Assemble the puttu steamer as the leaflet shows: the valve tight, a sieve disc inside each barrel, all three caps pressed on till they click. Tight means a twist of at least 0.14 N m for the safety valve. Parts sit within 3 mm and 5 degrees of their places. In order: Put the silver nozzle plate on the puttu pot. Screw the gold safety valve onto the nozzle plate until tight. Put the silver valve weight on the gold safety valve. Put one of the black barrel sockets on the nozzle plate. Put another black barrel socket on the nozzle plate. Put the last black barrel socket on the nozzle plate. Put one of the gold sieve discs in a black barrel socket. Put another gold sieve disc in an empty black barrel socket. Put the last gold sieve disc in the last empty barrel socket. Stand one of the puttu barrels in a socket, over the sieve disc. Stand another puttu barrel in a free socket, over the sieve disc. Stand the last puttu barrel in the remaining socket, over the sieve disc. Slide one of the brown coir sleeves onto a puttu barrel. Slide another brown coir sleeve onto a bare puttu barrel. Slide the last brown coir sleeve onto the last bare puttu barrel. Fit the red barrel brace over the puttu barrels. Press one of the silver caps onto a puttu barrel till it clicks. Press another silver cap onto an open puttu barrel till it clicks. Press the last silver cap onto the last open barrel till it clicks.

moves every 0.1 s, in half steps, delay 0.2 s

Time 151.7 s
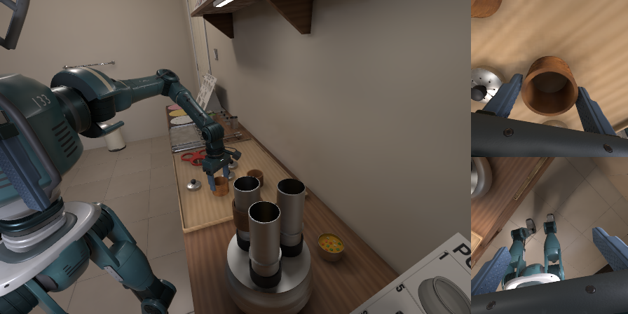C528 R444535278500600500469500405110e391499229 L475628428500600500442501418067e429537474

L500500500498500501490
L500490500500500500490
L500470500
L502442495500498500500
L506416489
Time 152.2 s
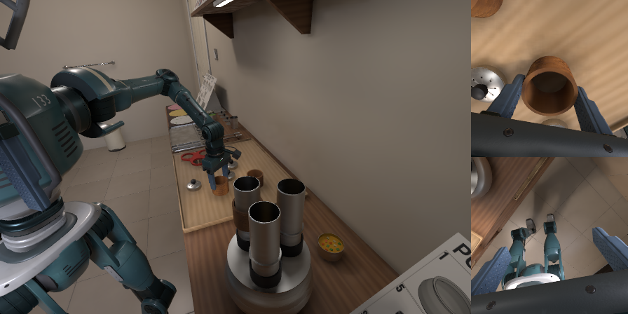C528 R444535278500600500469500405110e391499229 L475626428500600500442500418065e428537474

L515406473500494500500
L525408454501490502500
L531416438501486502500
L535422430500484500500
Re500500500 L538426427500484500500e571488463
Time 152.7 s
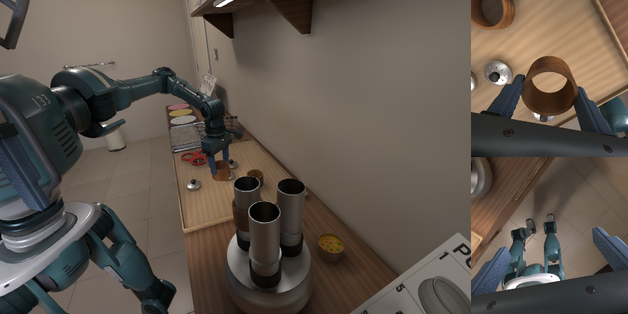C528 R444534278500600500469500405110e391499229 L479604421500600500447500415065e427535475

L538428427500484500500
L540428426502484499500
L538434422500484500500
L541434419499482498500
L541436419500482500500
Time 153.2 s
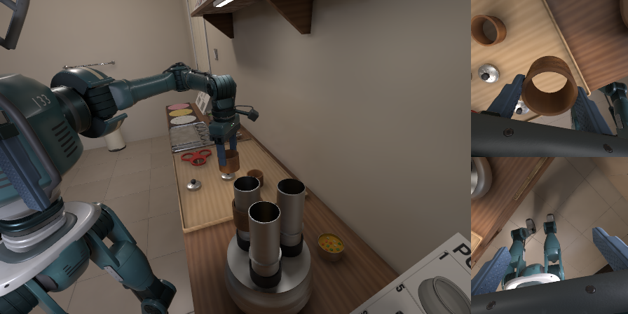C528 R444535278500600500469500405110e391499229 L489584401500600500461500408065e446532465

L541436419500482500500e561466426
L541440419499482498500
L542442417499482498500
L543446414500482500500
L544450411500482500500
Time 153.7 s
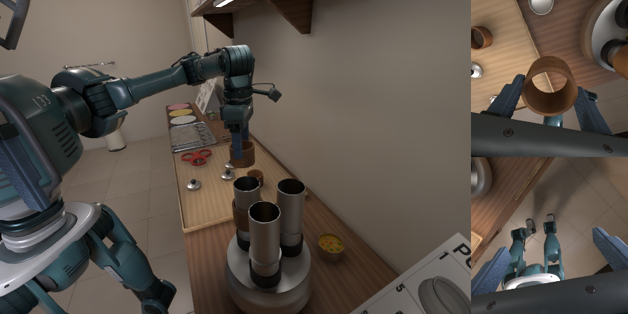C528 R444535278500600500469500405110e391499229 L500567380500600500477500403065e463525446

L544452409499480498500
L544456409499480498500
L546460409501480497500e515468393
L549464407501480497500
L548468405499480498500
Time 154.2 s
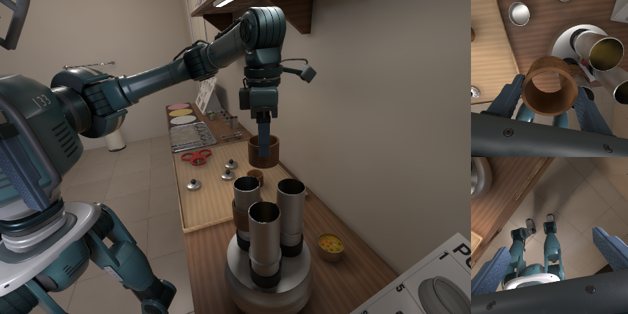C528 R444535278500600500469500405110e391499229 L511555358499600500493500400065e474517420

L539488424499484498500
L522516459
L511528485499496498500
L504518499
hold
